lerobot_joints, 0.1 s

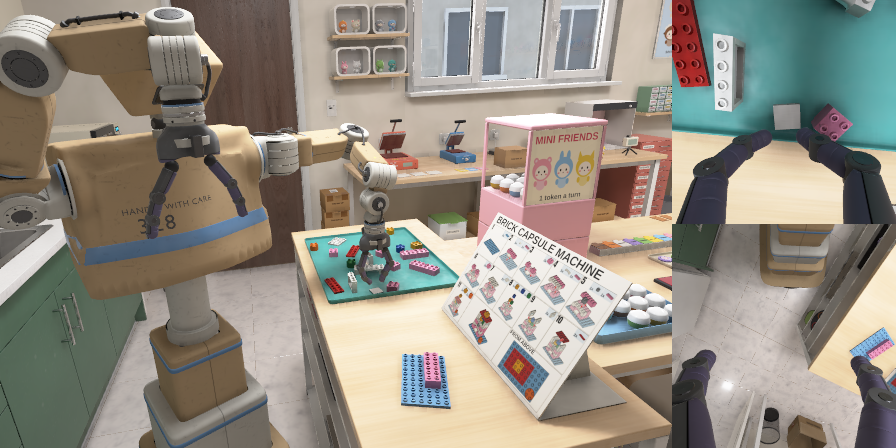R joints 148 -8 -114 72 -84 63 71, 341 -55 419, 0 0 -100, 0 100 0, 126, tips 0 -74 146, 0 74 147. L joints 89 107 -112 129 -71 -14 2, 142 500 53, 1 0 -100, 30 95 0, 23, tips 0 20 146, 0 -19 147. Torso joints 543. Base. Camera 1003 -282 629, -76 57 -33, 61 79 -4
{"right_j1.pos": 148.2, "right_j2.pos": -8.2, "right_j3.pos": -113.6, "right_j4.pos": 71.9, "right_j5.pos": -83.7, "right_j6.pos": 63.5, "right_j7.pos": 70.8, "right_grip.pos": 100, "right_thumb_x.pos": 0.0, "right_thumb_y.pos": -74.4, "right_thumb_z.pos": 146.1, "right_index_x.pos": 0.0, "right_index_y.pos": 73.6, "right_index_z.pos": 146.7, "left_j1.pos": 89.1, "left_j2.pos": 106.6, "left_j3.pos": -111.8, "left_j4.pos": 128.9, "left_j5.pos": -70.7, "left_j6.pos": -14.2, "left_j7.pos": 2.0, "left_grip.pos": 18, "left_thumb_x.pos": 0.0, "left_thumb_y.pos": 19.8, "left_thumb_z.pos": 146.3, "left_index_x.pos": 0.0, "left_index_y.pos": -19.3, "left_index_z.pos": 146.6, "t1.pos": 543.3, "forward.pos": 0.0, "left.pos": 0.0, "turn_left.pos": 0.0}

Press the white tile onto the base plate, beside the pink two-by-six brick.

{"right_j1.pos": 148.2, "right_j2.pos": -8.3, "right_j3.pos": -113.6, "right_j4.pos": 71.8, "right_j5.pos": -83.6, "right_j6.pos": 63.4, "right_j7.pos": 70.8, "right_grip.pos": 100, "right_thumb_x.pos": 0.0, "right_thumb_y.pos": -74.4, "right_thumb_z.pos": 146.1, "right_index_x.pos": 0.0, "right_index_y.pos": 73.6, "right_index_z.pos": 146.8, "left_j1.pos": 88.8, "left_j2.pos": 107.6, "left_j3.pos": -111.8, "left_j4.pos": 128.6, "left_j5.pos": -70.7, "left_j6.pos": -14.1, "left_j7.pos": 0.7, "left_grip.pos": 18, "left_thumb_x.pos": 0.0, "left_thumb_y.pos": 20.1, "left_thumb_z.pos": 146.0, "left_index_x.pos": 0.0, "left_index_y.pos": -20.3, "left_index_z.pos": 146.7, "t1.pos": 543.3, "forward.pos": 0.1, "left.pos": 0.0, "turn_left.pos": 0.0}
